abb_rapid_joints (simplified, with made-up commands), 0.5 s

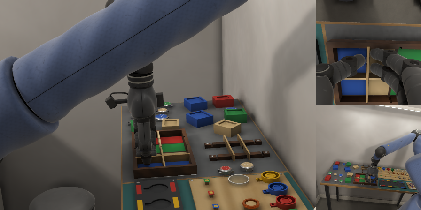R joints 127 35 -112 135 -69 19 135, 540 -122 34, 3 1 -100, 60 80 3, 8, tips 0 -17 176, 15 13 178, -15 14 178. Torso joints 415. Base. Camera -156 -1076 550, 58 75 -32, 78 -62 -5
MoveAbsJ [127.1,35.5,-112.5,135.3,-68.6,19.0,134.6], v10, fine, tool0;
g_MoveTo 8.2;
Set_thumb [0.0,-17.2,176.2];
Set_index [15.2,12.5,177.7];
Set_middle [-15.2,14.3,178.2];
Set_torso [415.1];
Set_base [0.0,0.0,0.0];

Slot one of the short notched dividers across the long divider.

MoveAbsJ [128.8,35.7,-111.4,134.8,-69.7,21.4,133.1], v30, fine, tool0;
g_MoveTo 8.9;
Set_thumb [0.0,-16.7,176.1];
Set_index [15.2,15.5,177.7];
Set_middle [-15.2,14.6,178.3];
Set_base [-0.1,-0.1,0.0];
